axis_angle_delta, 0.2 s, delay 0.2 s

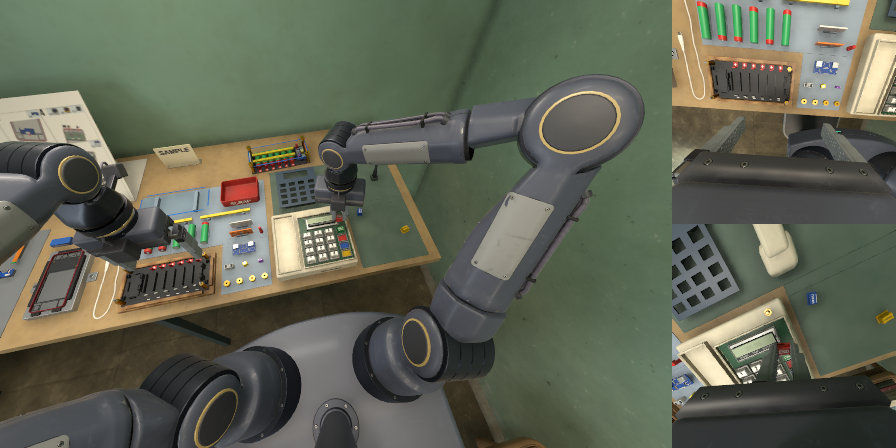R 400 -97 76, 1 0 -100, -31 -95 0, 17. L 301 265 178, 0 0 -100, 0 -100 0, 110. Base. Head -12 57. Camera 40 -14 607, 53 -11 -84, -20 -98 0

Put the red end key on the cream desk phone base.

right position: -4.6 0.0 -1.1; rotation: 0.01 0.04 1.00 18.7; gripper: 1.5
left position: 0.0 0.0 0.0; rotation: 0.57 -0.82 0.08 0.1
base: 0.0 0.0 0.0
